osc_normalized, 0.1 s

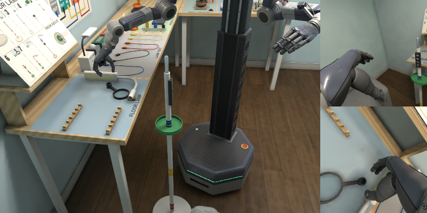R 428 -488 918, -10 12 -99, 64 -75 -16, 53, tips 15 13 124, 24 80 126, 7 81 126, -10 40 66, -21 39 60. L 287 307 1149, 40 -50 -77, -86 9 -50, 96, tips 15 12 123, 21 -106 124, 4 -106 125, -13 -107 122, -28 -104 102. Base. Camera 1308 442 1604, -66 -45 -60, -53 84 -5

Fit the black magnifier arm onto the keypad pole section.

[0.000, 0.001, -0.024, 0.000, 0.000, 0.000, -0.06, 0.003, 0.015, -0.001, 0.000, -0.016, 0.000, -0.001, -0.023, 0.000, 0.000, 0.000, 0.000, 0.000, 0.000, 0.000, 0.000, 0.000, 0.000, 0.000, 0.000, 0.000, -1.00, 0.000, 0.000, 0.000, 0.000, 0.000, 0.000, 0.000, 0.000, 0.000, 0.000, 0.000, 0.000, 0.000, 0.000, 0.000, 0.000, 0.000, 0.000]
